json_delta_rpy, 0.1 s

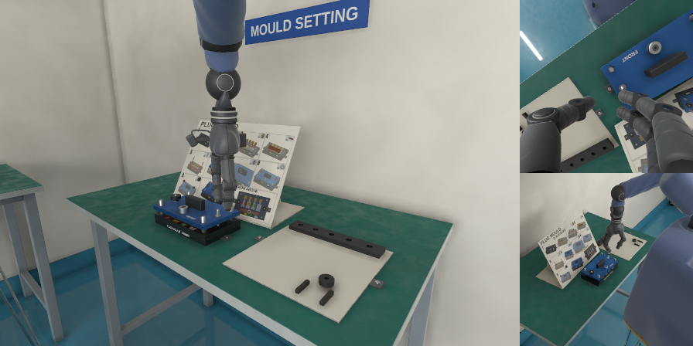R 666 -231 896, -1 1 -100, 30 95 1, 38, tips 0 -31 176, 15 29 178, -15 29 178. Base. Camera 378 -854 1136, 51 82 -26, 85 -53 -1

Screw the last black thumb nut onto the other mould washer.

{"arm": {"position": {"x": 6.9, "y": -22.8, "z": -1.8}, "rotation": {"roll": 0.0, "pitch": 0.2, "yaw": 5.7}}}
